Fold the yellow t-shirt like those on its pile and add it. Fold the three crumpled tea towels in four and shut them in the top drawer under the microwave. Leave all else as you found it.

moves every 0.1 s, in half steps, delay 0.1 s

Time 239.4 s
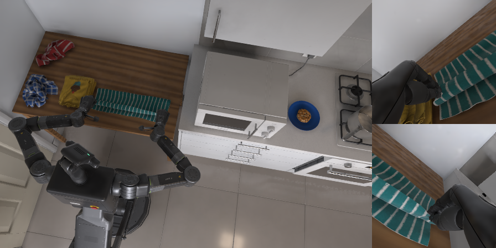C571 R474907403506592540514460591000t513547623i522550626m502551626r487547622l472549610e519873300 L366907421506592540485540410000t515457625i522451625m506446627r488453622l472452609e281868362

R500514497494500501500 L505512496497512510500
R500514497494500501500 L505514496496514512500
R500514497494500501500 L505514496498514513500
R500514497496500499500 L504516498497512510500
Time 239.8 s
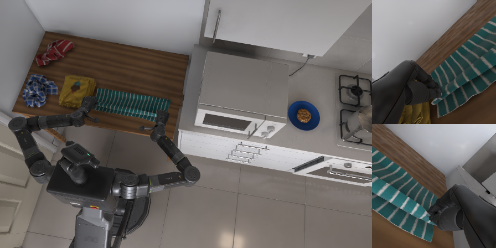C571 R474910402505593537514463592000t513547623i522550626m502551626r487547622l472549610e518873300 L367910421502592538474537411000t515457625i522451625m506446627r488453622l472452609e282868362

R500512497496500499500 L502516497497510508500
L501512498
L500510500497504500500
L497502500t504461480i497521490m499513493
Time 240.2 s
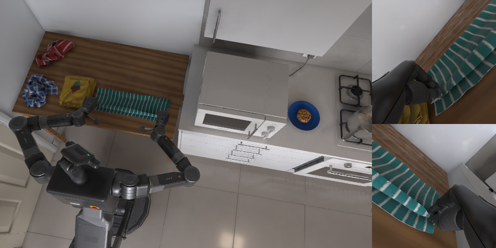C571 R474913402505594534514466593000t513547623i522550626m502551626r487547622l472549610e518874300 L368912420498593537466534412000t515457625i522451625m506446627r488453622l472451609e283867363

Lt503469486i497516492m499511494
Lt502478491i498512495m500508496
Lt503479492
hold
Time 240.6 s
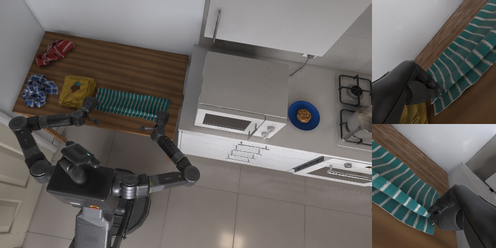C571 R474913402505594534514466593000t513547623i522550626m502551626r487547622l472549610e518874300 L367913420499593536465534412000t514455625i522451625m503446627r488453622l473452609e282867363

hold
R498498496494500501500t506529484i497480491m503491495r500501500l500502500 L499498494496498502500t503482493i499510496m501506496r499498500l499498500
R498498493490500503500t504510494i498494497m502500498r500508500l499507500 L500498493490498503500t502496497i500499499m500499498r499492500l498491501
R498496493489500502500t503488500i499510500m501511500r499520502l500513501 L501498491488498503500t501510499i501487500m500490499r499480502l498485501
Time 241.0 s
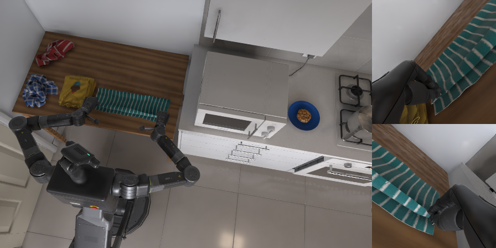C571 R474913401505594533514467593000t513547623i522550626m502551626r487547622l472549610e518874300 L367913420498593535466533412000t514456625i521451625m504446626r488453622l473451609e282867363

R499498492487500501500t502480502i501515500m501512500r500514500l500516500 L499498492488498503500t502513500i501483501m500488500r500486500l500484500
R499498492486500502500t504477503i499517500m502512499 L498498489489498505500t502515500i500485500m500489501r501492499e507484508
R497498490486500502500t502486501i499511499m501508499r501505499l501506499 L498498489486498505500i499491500m500495500r501495499l501494499
R498498489486500502500t500496500i499504500m501503500l500504499 L499498487486498505500l501496500
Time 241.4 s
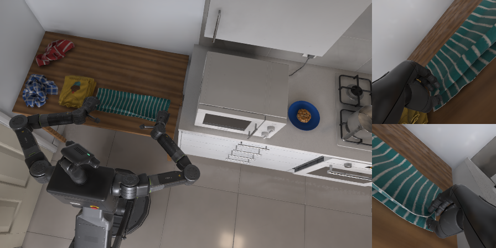C571 R474913400504597524514476596018t515530624i522564626m504564625r487563622l472565610e518873302 L367913418495596527466524409018t515468625i522436626m504435626r487437622l472434610e284865364

R497498488486500502500 L499498487486498505500r500497500l500498500
R498498486487500501500i500499500l500502500 L499498484488498503500
R496498485490500500500t500501500m500499500 L497498483490500503500
R496498482492500501500 L497500480493500502500
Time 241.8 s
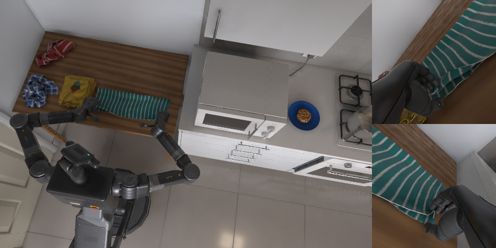C571 R474913397502599514515485598026t515526624i521568625m504567625r488568622l472569609e518871303 L367913415492598518467514407025t515473624i521433626m504433625r488433622l472431609e285863366

R495498479493500502500 L497498478494498501500
R495498479494500501500 L497498478494498501500
R495498479493500500500 L497500478493500502500
R495498479493500500500 L497500478495500504500
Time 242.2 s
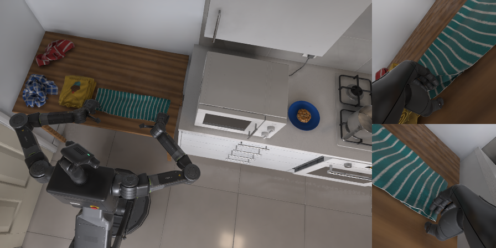C571 R473913393501600509515491598025t515527624i521567625m504567625r488568622l472570609e519871302 L367913411490599513467509406025t515473624i521433626m504433625r488433622l472431609e285863366

R495496479494500501500 L498496476496498502500
R497488478 L500488476497500500500
R497478478 L500478476
R496466482 L500468480
